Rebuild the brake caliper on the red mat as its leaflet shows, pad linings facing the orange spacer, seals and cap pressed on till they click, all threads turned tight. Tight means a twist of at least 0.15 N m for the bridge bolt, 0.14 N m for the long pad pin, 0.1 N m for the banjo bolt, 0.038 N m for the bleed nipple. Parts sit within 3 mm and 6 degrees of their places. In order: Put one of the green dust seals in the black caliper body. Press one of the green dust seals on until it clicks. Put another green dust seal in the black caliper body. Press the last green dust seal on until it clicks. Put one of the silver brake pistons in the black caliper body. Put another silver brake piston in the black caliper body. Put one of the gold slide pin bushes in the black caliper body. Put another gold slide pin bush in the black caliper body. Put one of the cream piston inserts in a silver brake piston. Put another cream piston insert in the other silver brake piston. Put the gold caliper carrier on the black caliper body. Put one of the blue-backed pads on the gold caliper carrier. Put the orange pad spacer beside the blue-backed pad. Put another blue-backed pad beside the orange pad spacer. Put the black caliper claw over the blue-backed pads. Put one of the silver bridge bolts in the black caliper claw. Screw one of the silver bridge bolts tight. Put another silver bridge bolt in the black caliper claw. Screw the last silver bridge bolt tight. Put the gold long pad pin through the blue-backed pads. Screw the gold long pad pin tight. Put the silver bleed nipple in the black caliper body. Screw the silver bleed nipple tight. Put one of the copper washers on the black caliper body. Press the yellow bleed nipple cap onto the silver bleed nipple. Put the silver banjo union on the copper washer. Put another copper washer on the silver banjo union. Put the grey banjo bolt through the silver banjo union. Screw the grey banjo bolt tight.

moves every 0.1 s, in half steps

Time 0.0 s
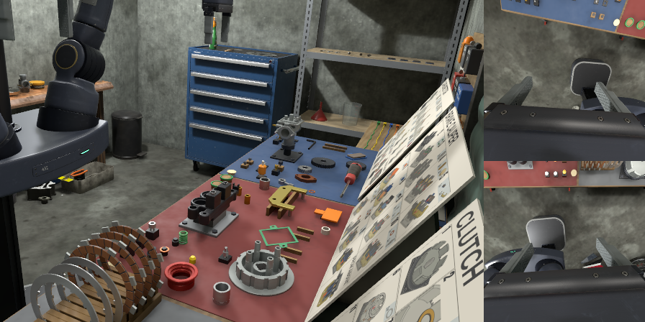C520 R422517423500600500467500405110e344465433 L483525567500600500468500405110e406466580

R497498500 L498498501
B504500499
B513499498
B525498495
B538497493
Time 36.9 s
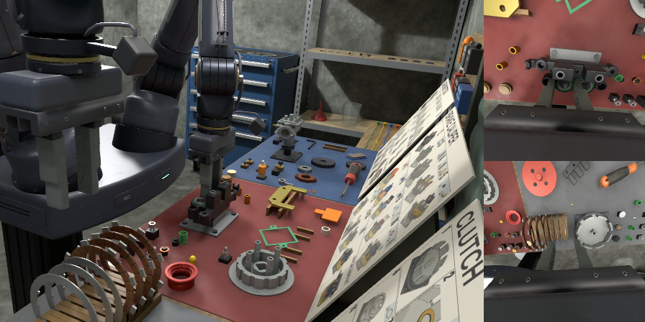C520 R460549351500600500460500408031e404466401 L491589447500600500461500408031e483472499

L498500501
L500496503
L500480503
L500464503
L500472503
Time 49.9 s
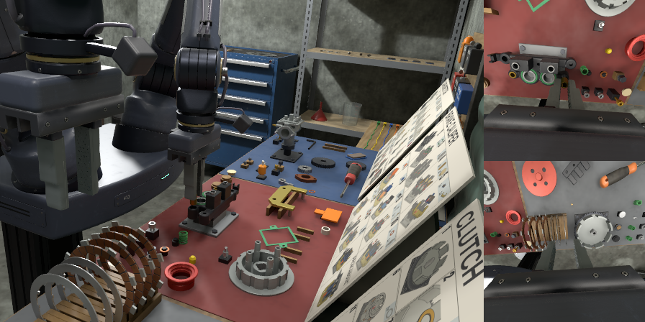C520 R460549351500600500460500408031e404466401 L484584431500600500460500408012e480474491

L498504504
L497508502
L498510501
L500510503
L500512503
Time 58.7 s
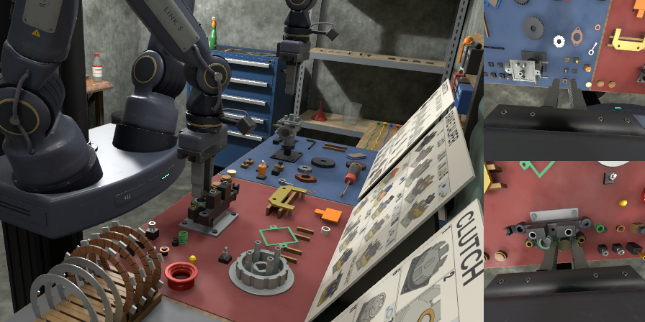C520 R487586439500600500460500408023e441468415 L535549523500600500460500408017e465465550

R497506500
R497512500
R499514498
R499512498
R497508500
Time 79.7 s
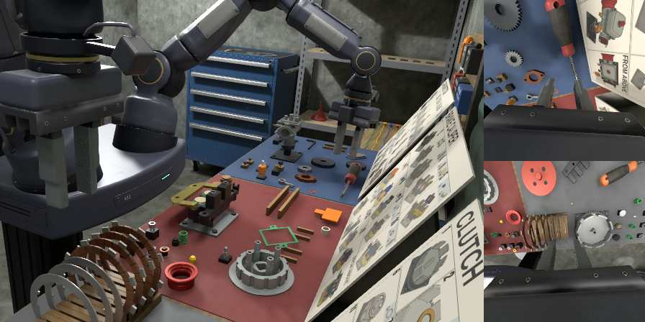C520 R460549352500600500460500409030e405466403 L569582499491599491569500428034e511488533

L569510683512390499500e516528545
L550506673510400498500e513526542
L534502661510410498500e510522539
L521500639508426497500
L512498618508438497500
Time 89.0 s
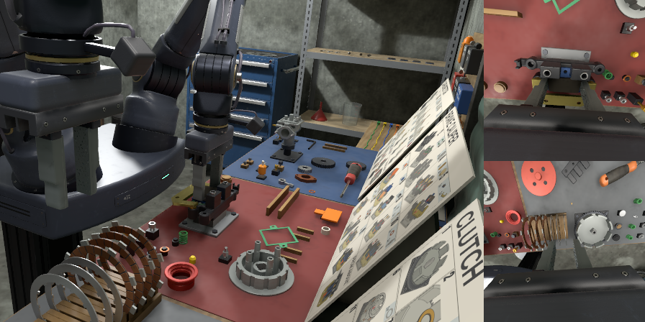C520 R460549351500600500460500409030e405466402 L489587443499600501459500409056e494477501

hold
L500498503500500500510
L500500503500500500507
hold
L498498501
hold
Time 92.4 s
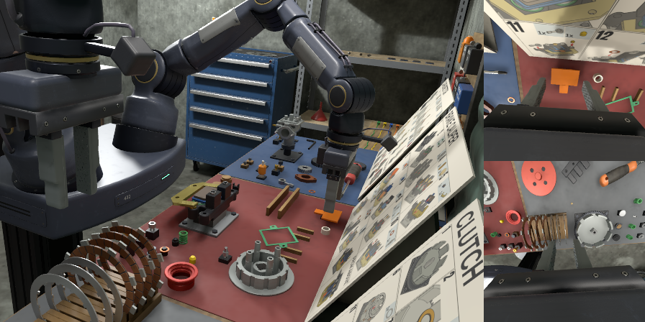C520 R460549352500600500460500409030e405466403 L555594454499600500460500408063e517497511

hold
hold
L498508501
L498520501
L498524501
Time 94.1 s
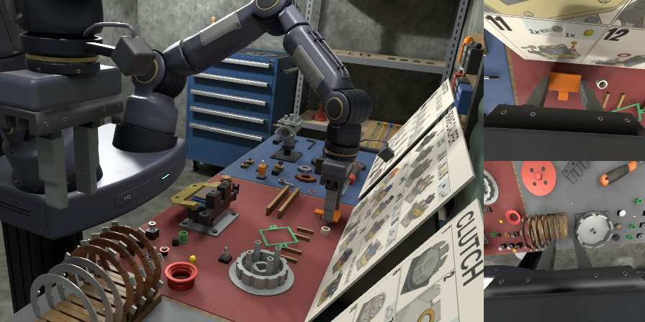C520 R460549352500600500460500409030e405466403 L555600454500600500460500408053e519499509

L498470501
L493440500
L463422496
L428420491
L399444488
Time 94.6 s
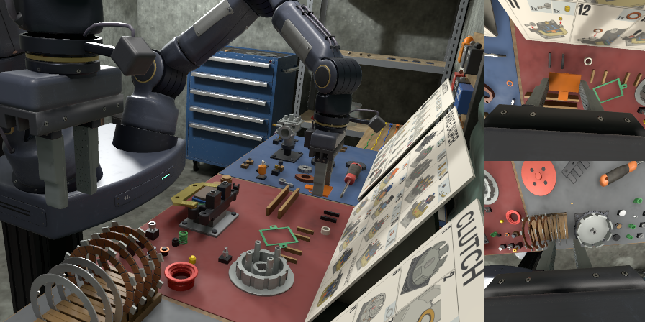C520 R460549352500600500459500409030e405466403 L545584452501600500460500408053e512489512

L379468484e456454506
L371482483
L369484484
L369488484
L371492483
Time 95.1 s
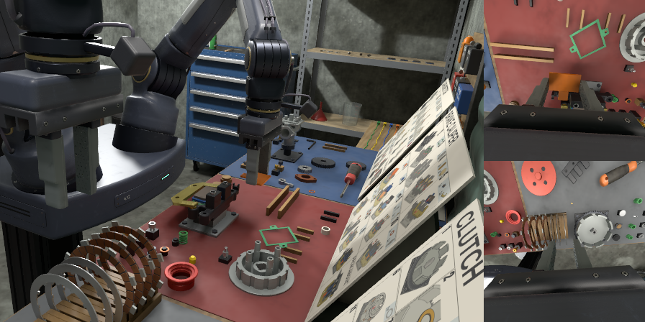C520 R460549352500600500460500409030e405466403 L510579447501600500460500408053e499478512

L374496483
L378500485
L413516490
L448528495
L480522499
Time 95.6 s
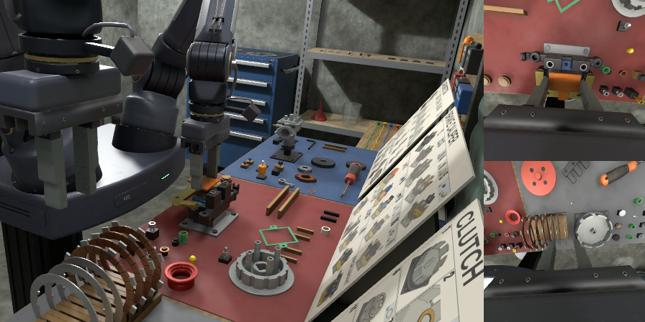C520 R460549351500600500460500409030e405466402 L487583444500600500460500408053e491474504

L494508502
hold
hold
L504508499e513508498
L509516499e516512491
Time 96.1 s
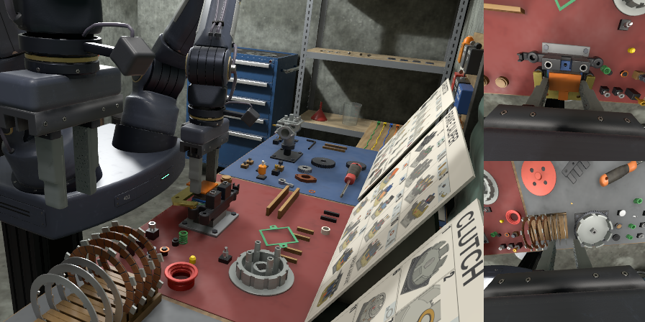C520 R460549351500600500460500409030e405466403 L487585443500600500460500408053e492475503

L507512500
L501504502
hold
hold
L498498501498500501510
L498498501498500501507
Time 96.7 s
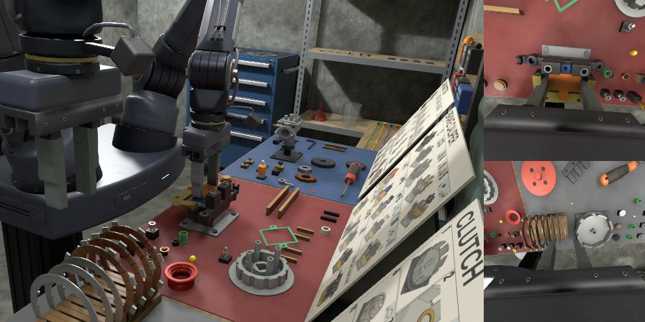C520 R460549351500600500460500409030e405466403 L488586443500600500460500408053e493476502

hold
hold
L500496503
L500488503
L500478503
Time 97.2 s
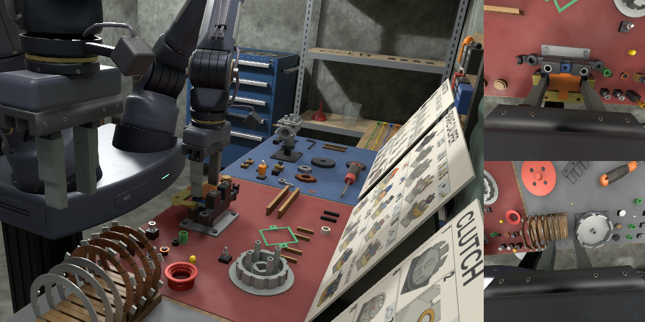C520 R460549351500600500460500409030e405466402 L488585443500600500460499408060e493476503

L500472503
L500476503
L500486503
hold
hold
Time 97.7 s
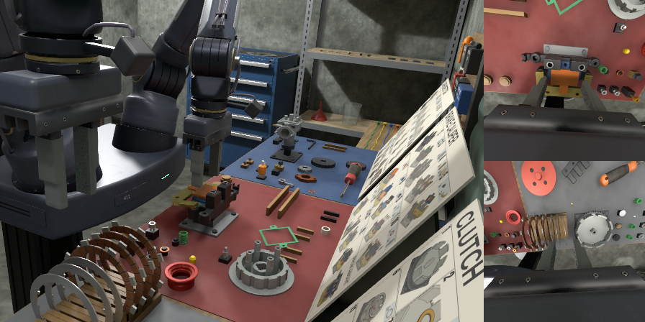C520 R460549351500600500460500409030e405466402 L488580443500600499460499408060e492474506

R486508480499506498540 L513490525
R471520455498512497540 L529478553
R456530430497518495540 L545468578
R445536411495522493540 L556462598
R439542399495526493536 L561458609502500499500
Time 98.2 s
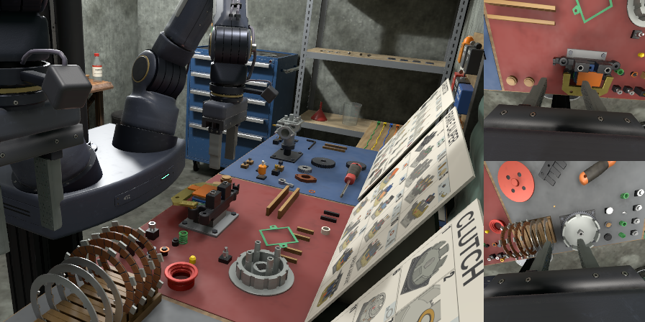C520 R451556337503600498449500414051e409467399 L497574458500600499460499408060e489470522

R438542397495526493500 L562458610
R440542400495526493500 L562460606
R439542399493526493500 L563458607
R438542397493526493500 L563458607
R438542397494526495500 L563458607
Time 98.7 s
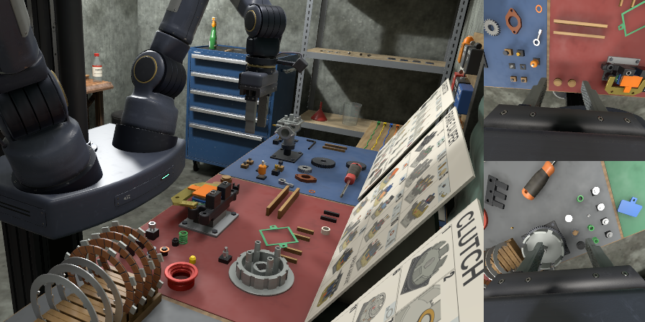C520 R435568309508599493429501429073e417477383 L514563487500600499460499408060e476466544

R439542399492526496500 L563458607
R439542399492526496500 L563458607
R438542397492526496500 L563458607
R441546397492526496500 L559460603
R446556408492524496500 L547468582
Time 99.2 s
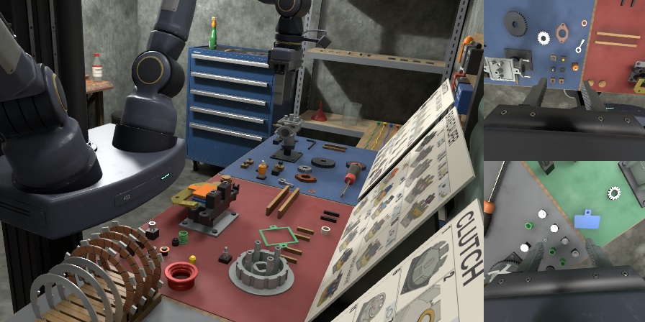C520 R419580281509599486414500448073e417497364 L530552515500600499460499408060e466466551

R453568423492520496500 L535478561
R471568452495512496500 L518488533
R492556481 L505496511
R500532497497502500500
R501508502
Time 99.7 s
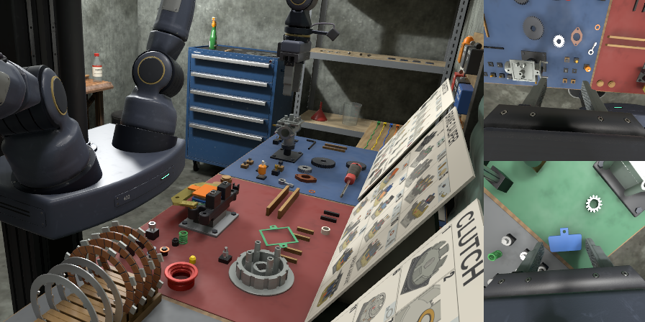C520 R412596269509598482410500457073e413514355 L535549523500600500460500408060e466466551

hold
hold
R498510501
R498520501
R498524501500502500500
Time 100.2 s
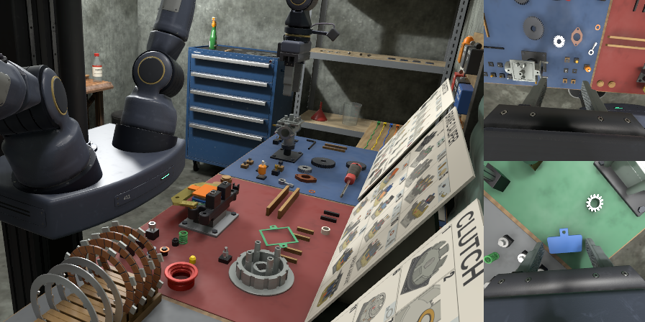C520 R412598269509598481410500457073e413515354 L535549523500600500460500408060e466466551

R498520501
R498512501
hold
hold
R500496503500500500482
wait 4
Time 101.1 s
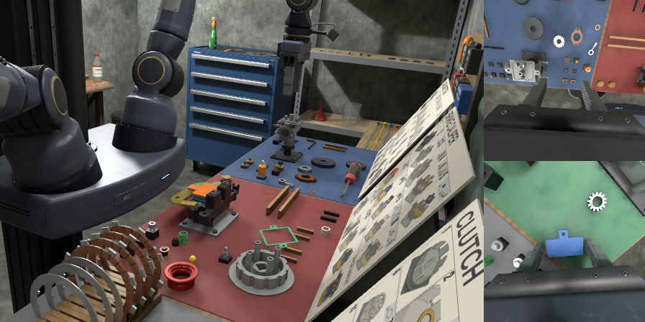C520 R412601269509598481409500458073e413517354 L535549523500600500460500408060e466466551

hold
hold
hold
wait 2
R500470503
R500438507
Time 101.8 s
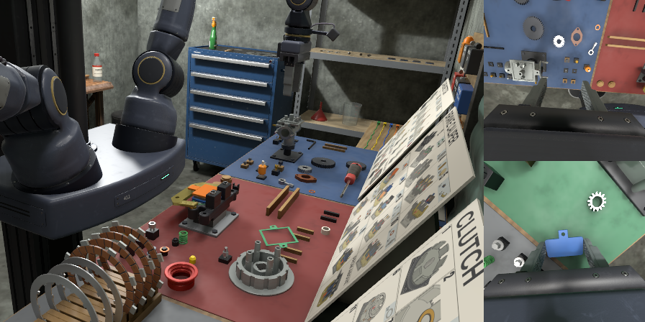C520 R412601269509598482409500458064e413516354 L535549523500600500460500408060e466466551

R509412528500496500500
R521406554500494500500
R534426584500490500500
R543456607500488500500
R549470619500486500500
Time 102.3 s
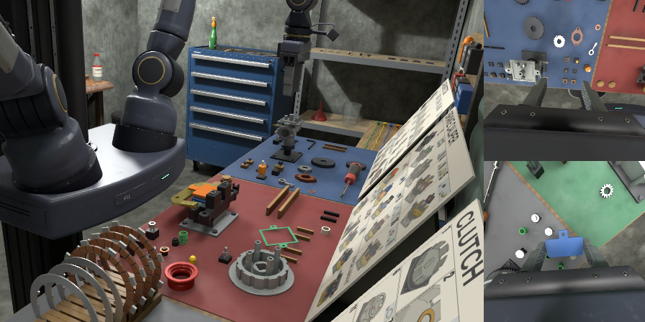C520 R419580285510598481412500452064e415491368 L535549523500600500460500408060e466466551

R549474622501486502500
R547476621503486500500
R550476621502486499500
R549474619502486499500
R548474618501486502500
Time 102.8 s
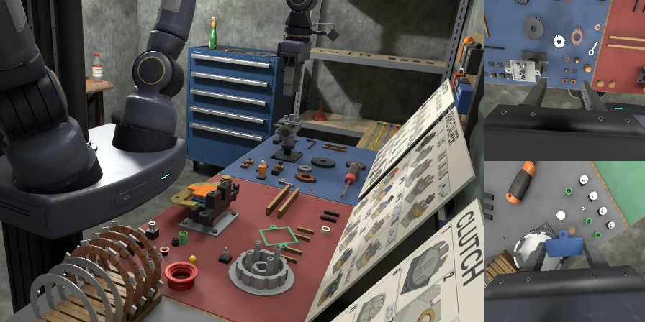C520 R432574317513598483419500441064e411472390 L535549523500600500460500408060e466466551

R550474621501484502500
R548476618502486499500
R548480618502486499500
R549486619502486499500
R548492618500486500500
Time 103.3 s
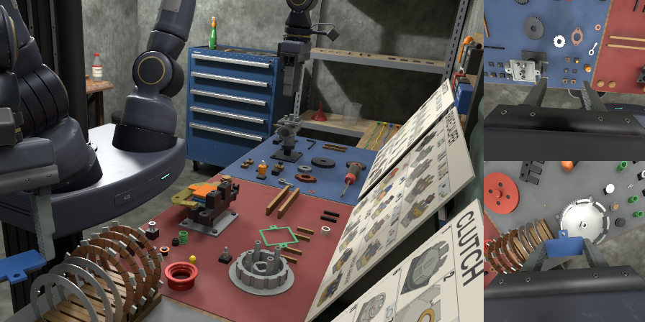C520 R446569349515598485428500431064e397465407 L535549523500600500460500408060e466466551

R549496619501486502500
R550498621503486500500
R550498621502486499500
R550496617502486499500
R550496617502486499500
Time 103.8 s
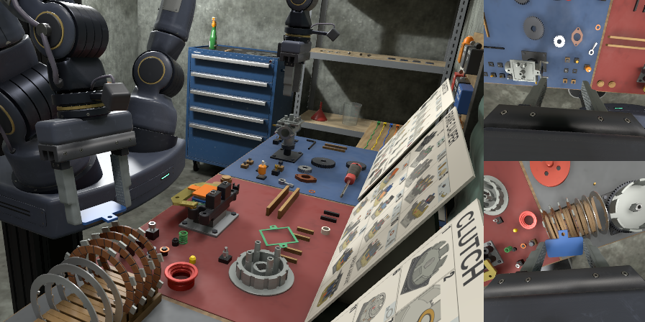C520 R459568381516598487438500422064e389465410 L535549523500600500460500408060e466466551

R549506619500486500500
R549516619500486500500
R550524621502486499500
R550526621503486500500
R550526621503484500500
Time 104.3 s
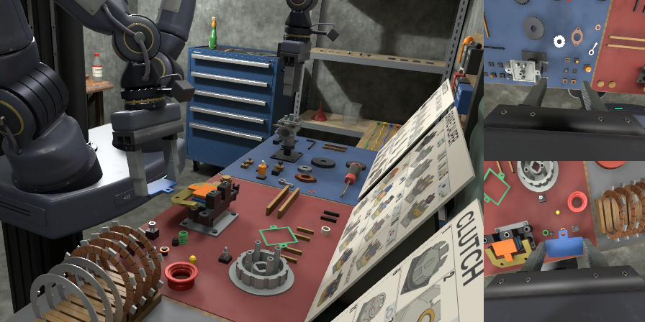C520 R472572413517598488448499415064e404465405 L535549523500600500460500408060e466466551

R550526617502486499500
R548526615502486499500
R546528612502486499500
R534532584502490499500
R518534551502494499500
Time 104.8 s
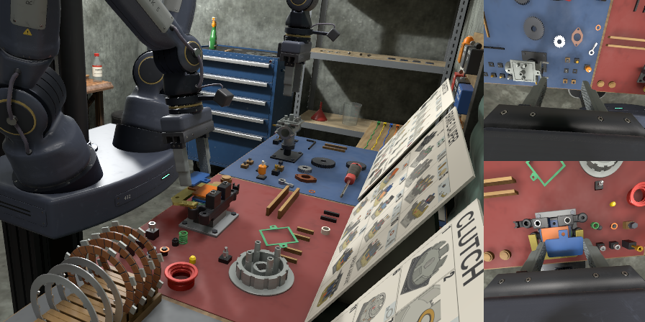C520 R484580442519598490459499409064e433466411 L535549523500600500460500408060e466466551

R508522521
hold
hold
hold
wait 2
R498500497
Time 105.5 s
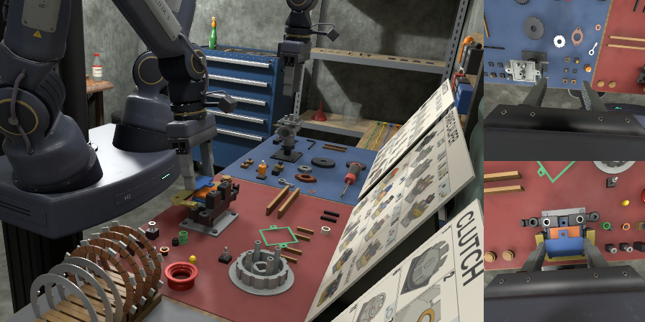C520 R486583444519598491460500408064e437467413 L535549523500600500460500408060e466466551

hold
hold
hold
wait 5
R507500495501500502500
R515500490502502503500
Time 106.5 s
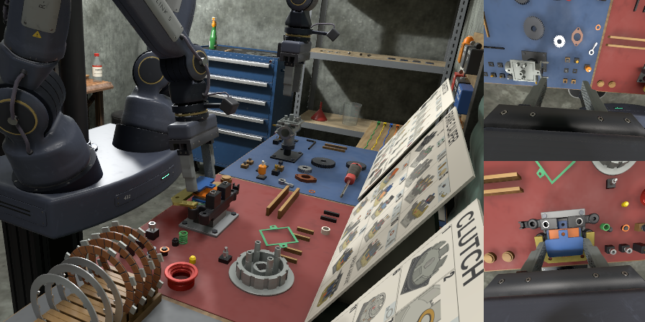C520 R487583443518598492460500408064e437468413 L535549523500600500460500408060e466466551

R518502490
R514504492
R508502494
R500500497
hold
hold
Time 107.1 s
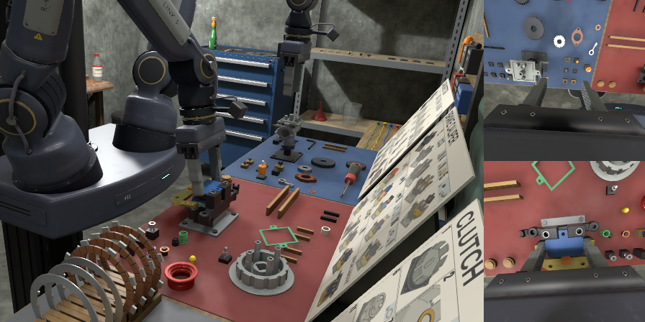C520 R490584442517598492459500409064e440469412 L535549523500600500460500408060e466466551

hold
hold
R497498502
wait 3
R497500500500500500510
R497500500500500500507
hold
hold
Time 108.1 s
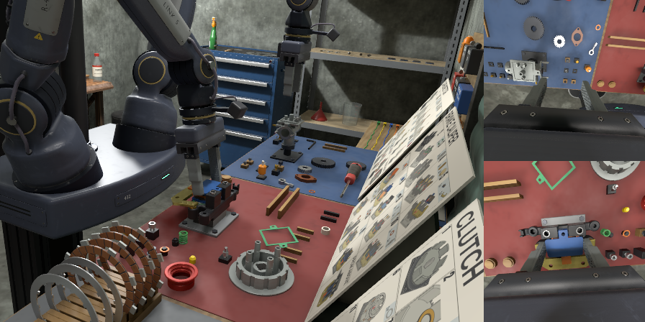C520 R489584442517598492459500409070e440469412 L535549523500600500460500408060e466466551

hold
hold
R497492500
R497478500
R499470498
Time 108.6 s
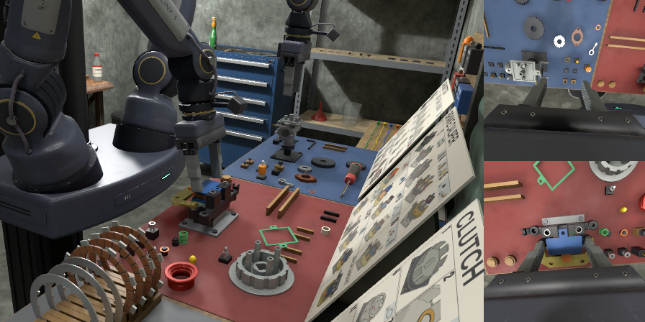C520 R489581442517598492459500409071e438468411 L535549523500600500460500408060e466466551

R500470500
R498478501
hold
R497498500
hold
hold
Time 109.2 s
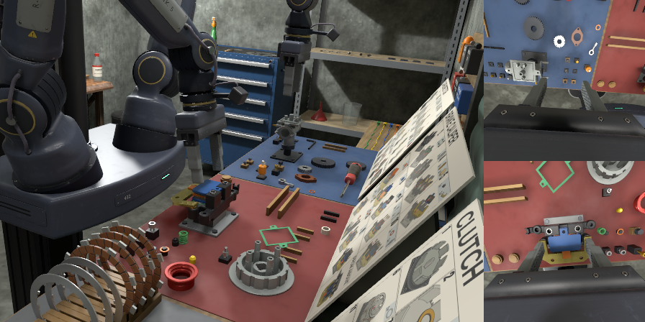C520 R489578442517598492459500409071e435467410 L535549523500600500460500408060e466466551

R498496470501506502488
R499494435501512502500
R499492403502518503500
R498490385503524505500
R497488370503528505500
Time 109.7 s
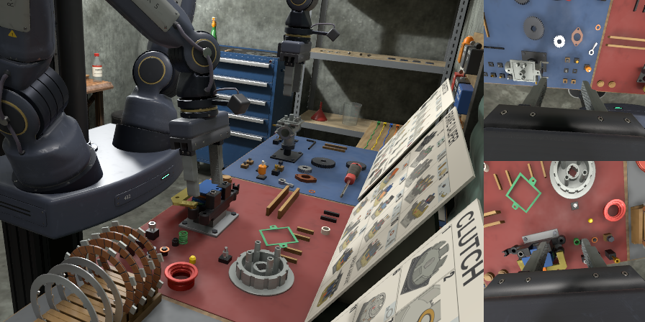C520 R490576420513599492445501416059e427467404 L535549523500600500460500408060e466466551

R496486371502526503500
R497486370502526503500
R498488372503526505500
R497490370503528505500
R497494370503528505500
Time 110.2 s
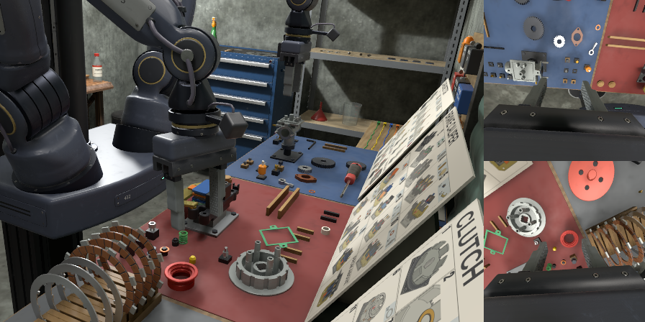C520 R489573384507600494426501433059e422469397 L535549523500600500460500408060e466466551

R498506375502526503500
R499518376502526503500
R498524372503526505500
R498528375504526502500
R498530375504526502500
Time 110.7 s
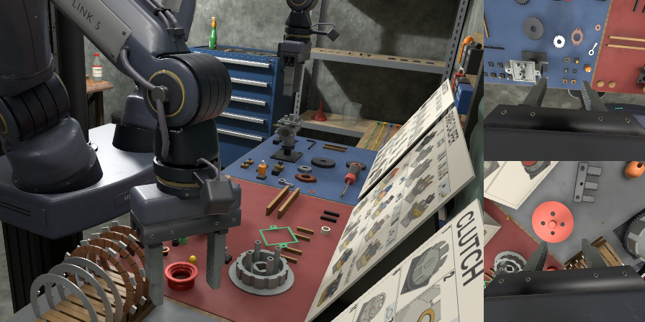C520 R489578354502600497413500451059e429477386 L535549523500600500460500408060e466466551

R500532378504526502500
R501542382504524502500
R498552396503522500500
R498556438502514499500
R499554471500506500500
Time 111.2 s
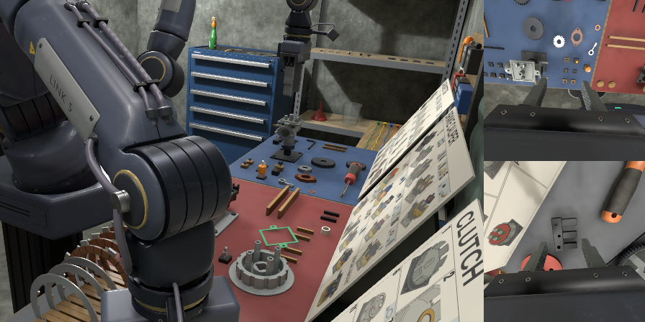C520 R489591326500600501405500469059e439494372 L535549523500600500460500408060e466466551

R501530494
hold
hold
R500498503
hold
hold
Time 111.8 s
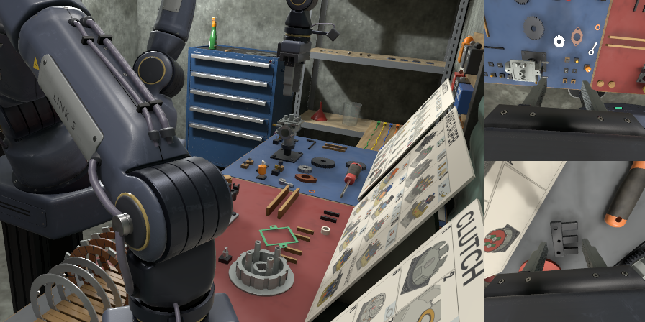C520 R490595325500600500405500469059e440497371 L535549523500600500460500408060e466466551

R500498503
hold
hold
hold
R496512501
R496526501500502500500
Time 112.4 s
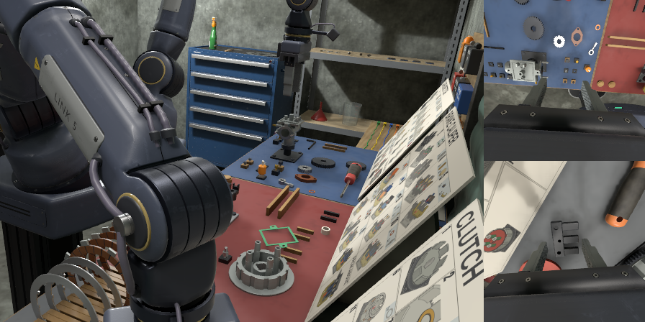C520 R490596325500600500405500469059e441497371 L535549523500600500460500408060e466466551

R496532501
R498528501
R498516501
hold
hold
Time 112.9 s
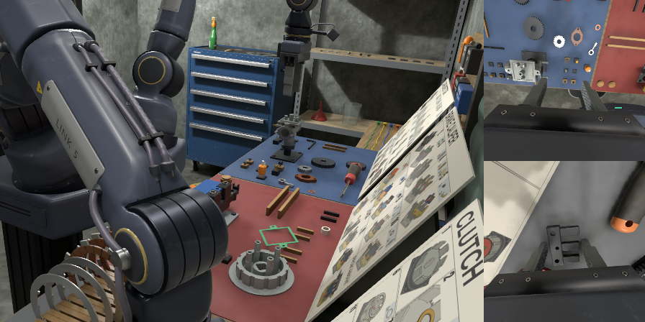C520 R489602325500600500405500470059e442500370 L535549523500600500460500408060e466466551

R500498503499500498482
hold
R498498501500500500500
hold
hold
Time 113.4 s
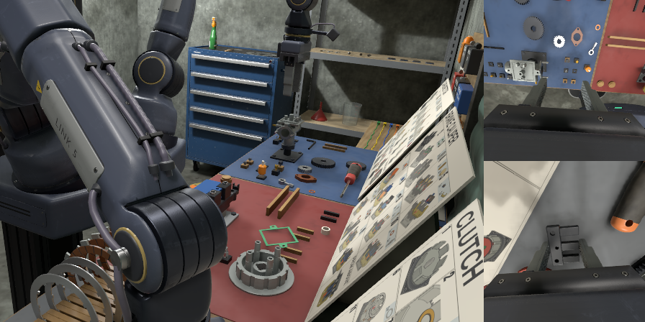C520 R489602325500600500405500470051e442500370 L535549523500600500460500408060e466466551

hold
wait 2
R498468501
R499436506
R501410529500504500500e475450527
R500406559500510500500
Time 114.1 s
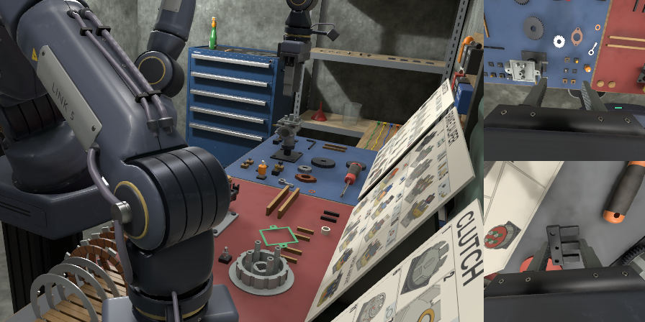C520 R489593326500600500404500471051e439493373 L535549523500600500460500408060e466466551

R501424592500516500500
R501448616500520500500
R500464626501522502500
R500468629501524502500
R502472628502522499500
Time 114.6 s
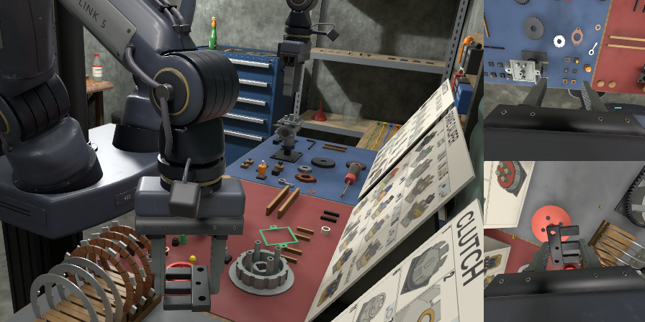C520 R490576357500600499401500489051e431476389 L535549523500600500460500408060e466466551

R502476628502522499500
R501486621501522502500
R500498612501520502500
R499506600502518499500
R500508595502516499500
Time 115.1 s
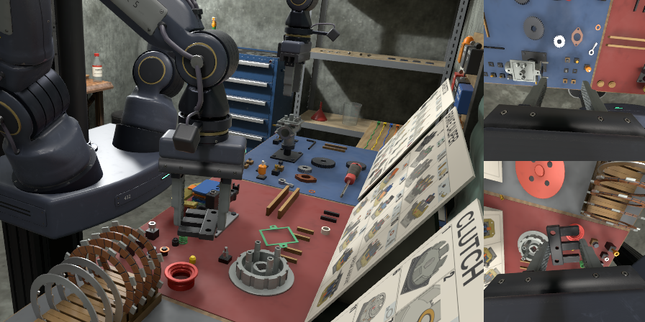C520 R490574389500600500400500509051e428469400 L535549523500600500460500408060e466466551

R500506590500516500500
R501508592500516500500
R501508592502516499500
R501508592502516499500
R499508593500516500500e522500521
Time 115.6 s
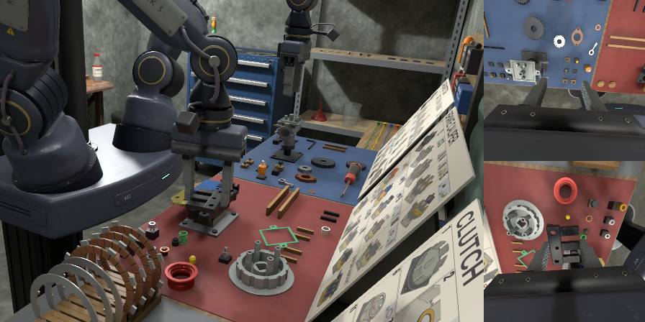C520 R491577413500600500403500524051e431467407 L535549523500600500460500408060e466466551

R499508593500516500500e524500524
R500508590502516499500
R500508590502516499500
R499508579501514502500
R500506563500510500500
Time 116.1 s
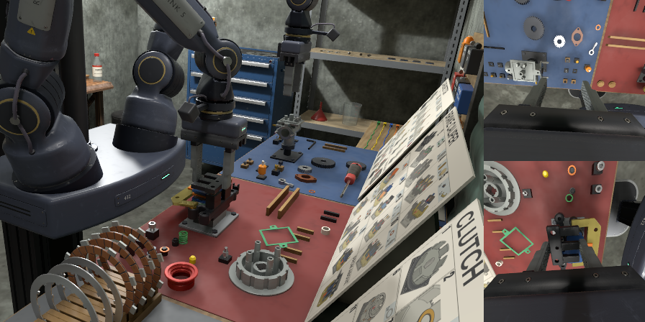C520 R491579437500600499407500538051e438467415 L535549523500600500460500408060e466466551

R501502536502506499500
hold
R497498500
hold
hold
hold
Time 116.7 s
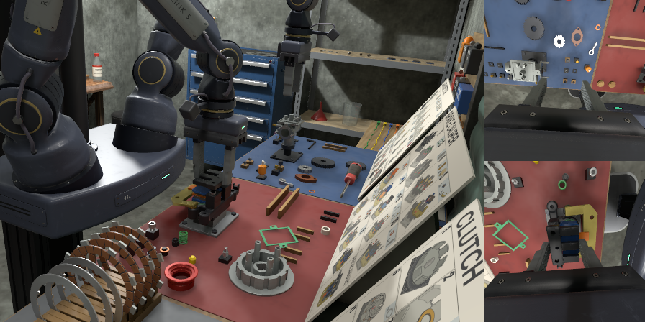C520 R491580442500600500408500540051e440467418 L535549523500600500460500408060e466466551

R498498497
hold
R496498498
hold
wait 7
R497502500
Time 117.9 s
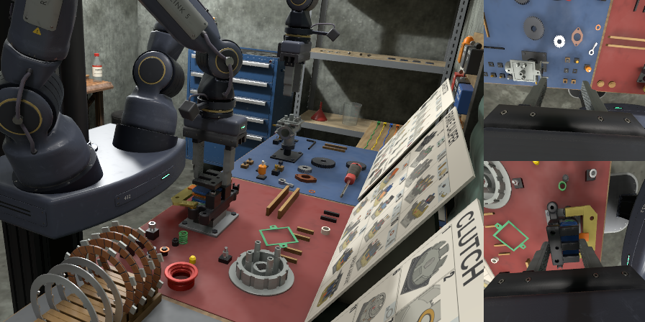C520 R491580441500600500408500540051e439467417 L535549523500600500460500408060e466466551

R497506500
R499508498
R499510498
R497510500
R497506500
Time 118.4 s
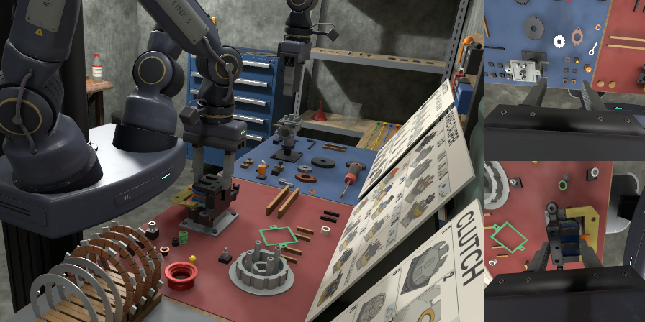C520 R491582441500600500408500540051e441468418 L535549523500600500460500408060e466466551

hold
hold
R497498500500500500510
R497498500500500500506
hold
hold
